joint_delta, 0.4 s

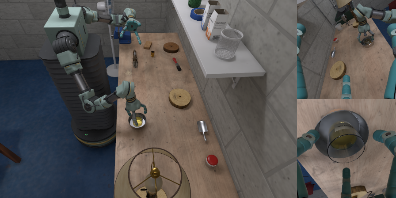R joints 18 34 14 107 133 162 134, 441 -486 79, 20 -14 -97, 81 -54 24, 102, tips 0 -60 147, 51 29 147, -51 29 147. L joints 58 35 -45 120 -96 51 -122, 445 -40 395, 9 -99 -13, -100 -8 -3, 142, tips 0 82 147, 71 -41 147, -71 -41 147. Torso joints 461. Camera 432 -1127 1005, 8 64 -76, 100 -9 3

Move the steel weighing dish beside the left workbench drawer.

R487450533492488447495537t500482500i516509500m484510500
